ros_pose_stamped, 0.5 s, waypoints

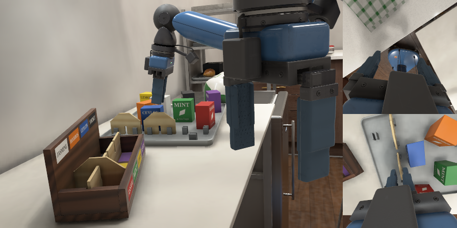R 430 -480 110, 16 -12 -98, -62 -79 0, 17. L 562 156 165, 0 0 -100, 0 -100 0, 94. Base. Camera 787 418 287, -39 -89 -23, -91 42 -8
right_pose: {position: {x: 0.4302, y: -0.4801, z: 0.1104}, orientation: {x: 0.940, y: -0.325, z: 0.098, w: 0.032}}
right_gripper: {position: 0.0175}
left_pose: {position: {x: 0.5621, y: 0.1560, z: 0.1647}, orientation: {x: -1.000, y: 0.000, z: 0.000, w: 0.000}}
left_gripper: {position: 0.0940}
base: {forward: 0.0000, left: 0.0000, turn_left: 0.000}

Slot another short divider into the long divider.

right_pose: {position: {x: 0.4301, y: -0.4803, z: 0.0756}, orientation: {x: 0.938, y: -0.329, z: 0.098, w: 0.032}}
left_pose: {position: {x: 0.5620, y: 0.1559, z: 0.1648}, orientation: {x: -1.000, y: 0.000, z: 0.000, w: 0.000}}
base: {forward: -0.0001, left: 0.0001, turn_left: 0.000}
